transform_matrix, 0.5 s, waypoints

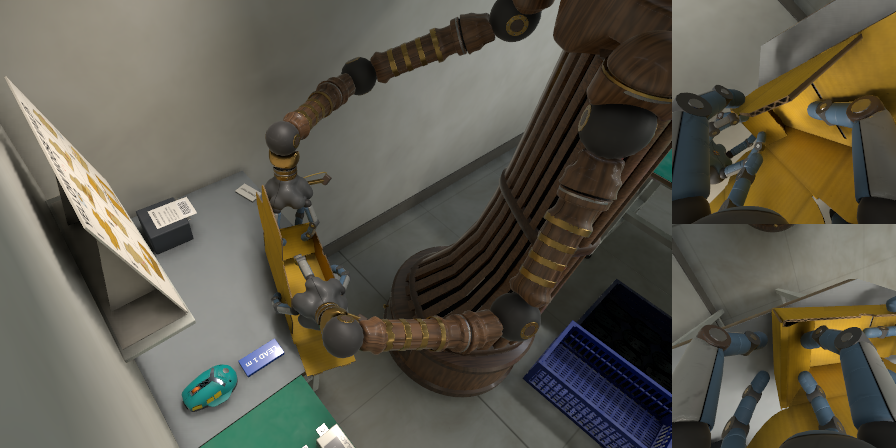R 707 63 874, -3 20 -98, 55 82 15, 68, tips 0 -43 179, 43 1 179, 0 44 179, -44 0 179. L 679 232 862, 17 -82 -54, -27 49 -83, 96, tips 0 56 179, 79 -3 180, 0 -60 179, -79 7 180. Base. Camera 752 856 1808, -14 -65 -75, -99 14 6
right matrix: -0.833 0.552 -0.035 0.707 0.535 0.820 0.202 0.063 0.140 0.150 -0.979 0.874; gripper: 0.068; thumb: 0.000 -0.043 0.179; index: 0.043 0.001 0.179; middle: 0.000 0.044 0.179; ring: -0.044 0.000 0.179
left matrix: -0.949 -0.270 0.165 0.679 -0.283 0.490 -0.825 0.232 0.142 -0.829 -0.541 0.862; gripper: 0.096; thumb: 0.000 0.056 0.179; index: 0.079 -0.003 0.180; middle: 0.000 -0.060 0.179; ring: -0.079 0.007 0.180
base: 0.000 0.000 0.000

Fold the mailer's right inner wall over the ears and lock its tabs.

right matrix: -0.835 0.551 0.012 0.712 0.551 0.835 0.006 0.060 -0.006 0.011 -1.000 0.853; index: 0.043 -0.001 0.179; middle: 0.000 0.043 0.179; ring: -0.043 0.000 0.179
left matrix: -0.947 -0.275 0.165 0.679 -0.284 0.477 -0.832 0.231 0.150 -0.835 -0.530 0.855; gripper: 0.122; thumb: 0.000 0.082 0.181; index: 0.074 -0.003 0.180; ring: -0.067 0.008 0.180
